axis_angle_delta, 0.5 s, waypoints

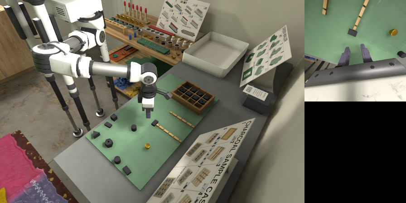R 693 -132 900, 1 0 -100, 53 -85 0, 33. Base. Camera 995 -563 1526, -38 58 -72, 82 56 2

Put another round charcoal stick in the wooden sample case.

position: -3.9 -6.8 -2.6; rotation: -0.10 0.08 0.99 2.7
base: 0.0 0.0 0.0
